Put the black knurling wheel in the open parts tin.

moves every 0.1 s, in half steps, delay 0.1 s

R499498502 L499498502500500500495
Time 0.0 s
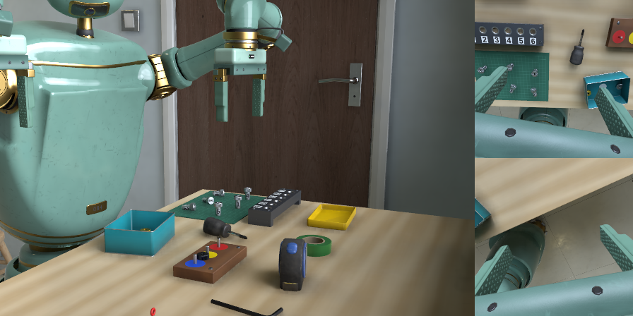C510 R413526438499600500443500418110e347457464 L502530513500600501443501418110e514484584

L499500497498504499500
L496502489496512498487
L493508477495520497500
L491510463492528498491
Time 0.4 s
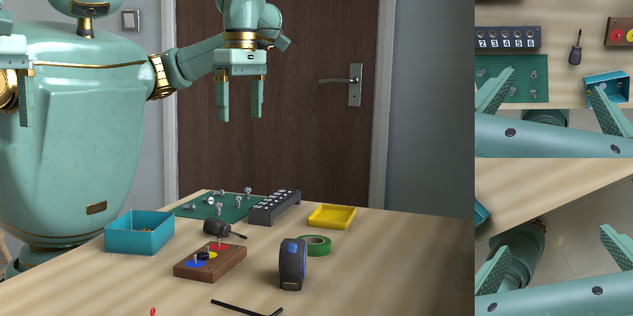C510 R413526438499600500443499418110e347457464 L501531510501600498436499423095e514486582

L488516450490534498500
R500500500 L485522438488536497490
L483528432489534495500
L484532431491534496491
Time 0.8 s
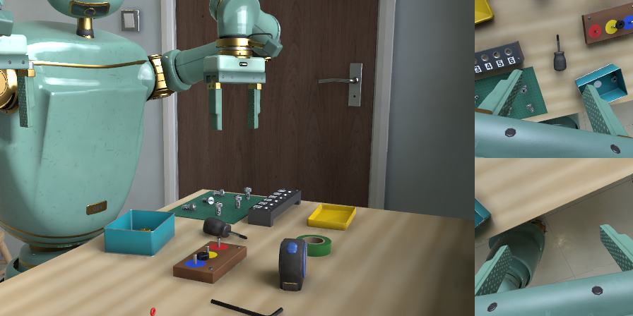C510 R413526438499600500443499418110e347457464 L498535498501600491419496441076e512493573

L484534431488534497500
L483538432488534497490
L482540434488534497500
L484542435488534497490
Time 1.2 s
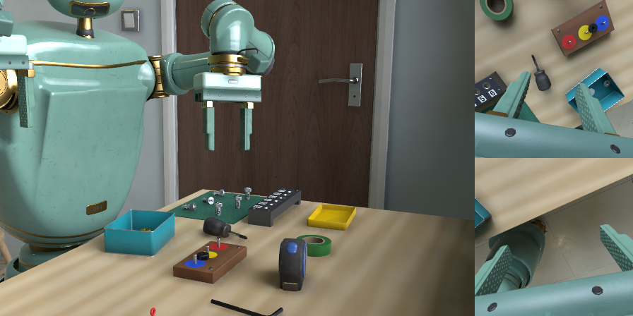C510 R413526438499600500443499418110e347457464 L495543484500599485407494464057e508503562

L483546437488534497500
L484550440489534495491
L484552444486534496500
L487554448486534496495
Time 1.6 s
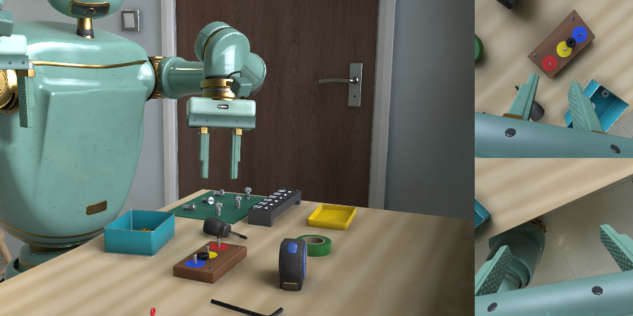C510 R413526437499600500443499418110e347457464 L491554471497597478401495489038e501513554

L488554455488534497500
L488550464489534495500
L490542473488534497500
L492536479488536497500
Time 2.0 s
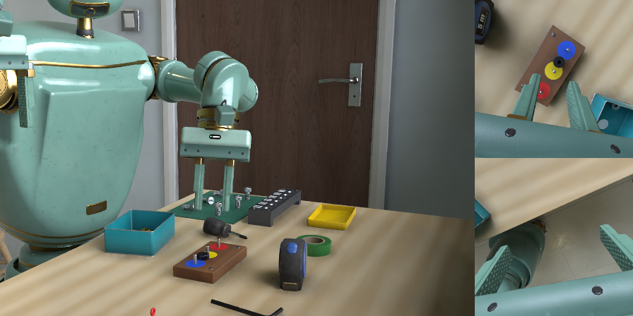C510 R413526437499600500443499418110e347457464 L489564463493596472401497514033e496522550

L495526487488530497500
L497516492491522496500
L499508497495514497500
L498504499
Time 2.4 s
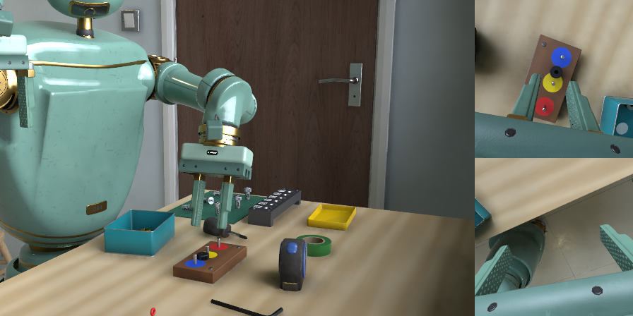C510 R413526438499600500443499418110e347457464 L488569461489594468405500532033e496526550

hold
hold
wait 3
L499496502
hold
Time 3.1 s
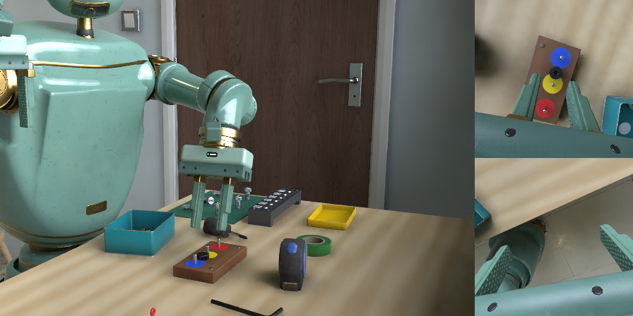C510 R413526438499600500443500418110e347457464 L488569461489594468405500532033e496526551

hold
hold
L496508498
L493518497
L491530491
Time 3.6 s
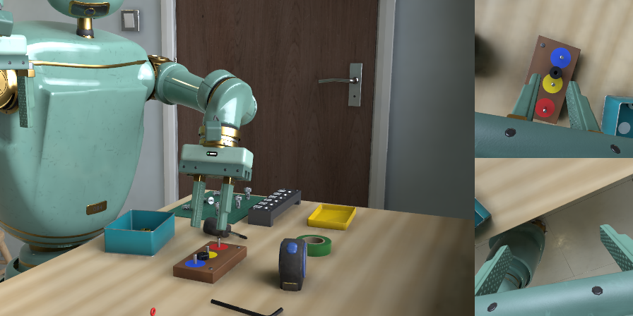C510 R413526438499600500443499418110e347457464 L488570460489594468405500532033e495527550

L493536488
L494532488
L496526494
L496518494
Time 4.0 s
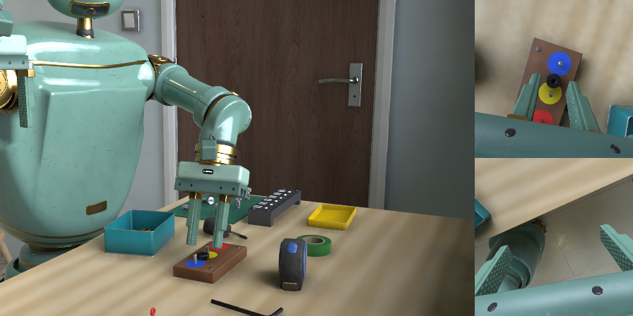C510 R413526437499600500443500418110e347457464 L487577458489594468405500532033e492530548

L497512496
L498506499
hold
L500498500
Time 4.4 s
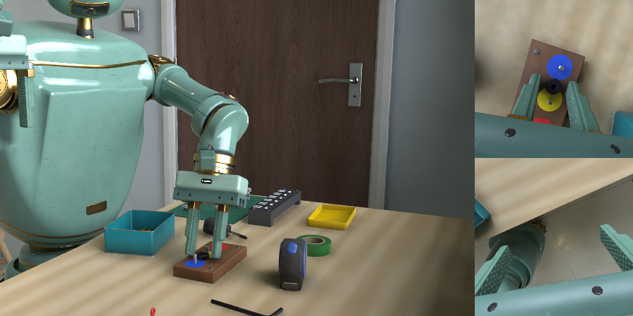C510 R413526438499600500443499418110e347457464 L486579457489594468405500532033e491530548

hold
hold
L499498502500500500467
hold
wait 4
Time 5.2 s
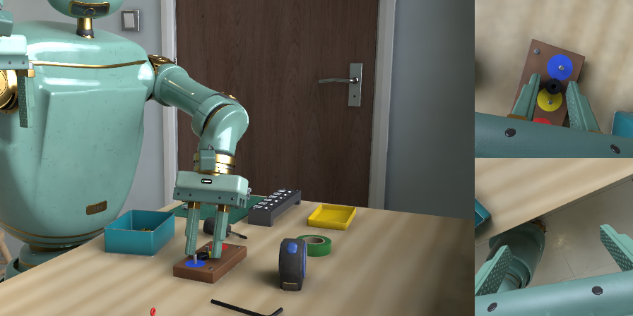C510 R413526438499600500443500418110e347457464 L486579457489594468405500532019e491530548

hold
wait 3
L500490500
L498480499
L497464501
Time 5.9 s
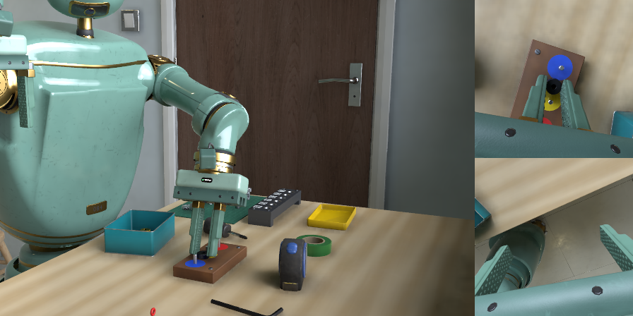C510 R413526437499600500443500418110e347457464 L486577457489594468405500532019e491529548

L496448505
L486436516
L469434532
L452448550
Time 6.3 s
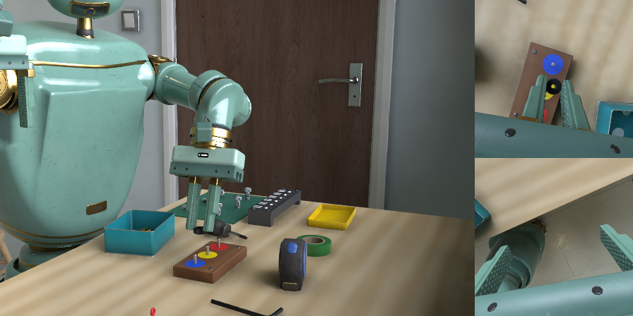C510 R413526437499600500443500418110e347457464 L483565460490594467405501532019e495525550

L438468566
L428486572
L428496572
L429504570
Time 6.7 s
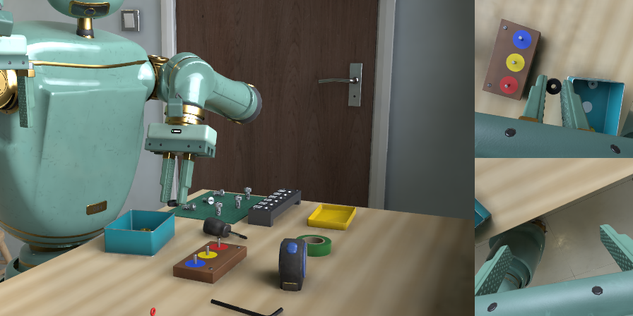C510 R413526438499600500443500418110e347457464 L469561474490594467405501532019e503525558

L434510569
L445514556
L457518544
L472520527
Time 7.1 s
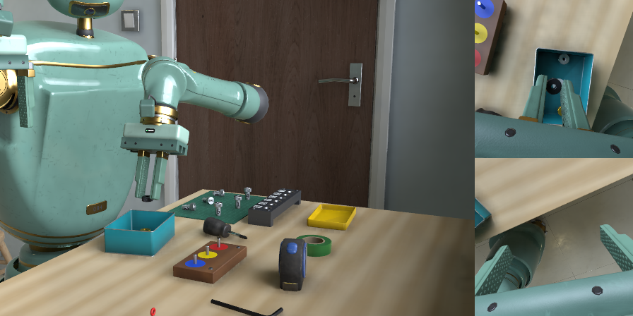C510 R413526438499600500443500418110e347457464 L458564486489594467405500532019e506526561

L485516513
L493510506
hold
hold
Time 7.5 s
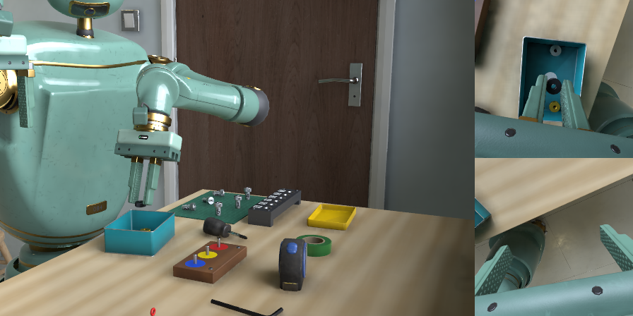C510 R413526438499600500443500418110e347457464 L456566488489594468405500532019e506527562

hold
L499512502
L501528503
L501548503
L501560503
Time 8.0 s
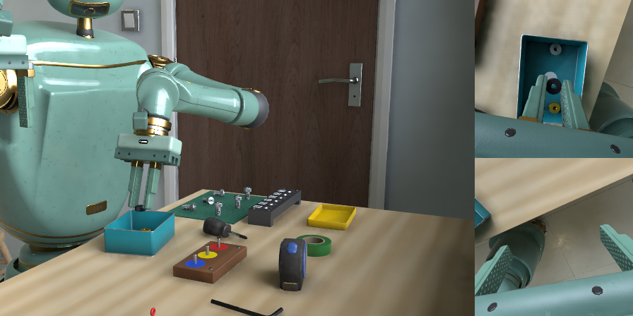C510 R413526438499600500443500418110e347457464 L456570488489594468405500532019e506531563

L501556503
L502544501
L500530500
L500520500
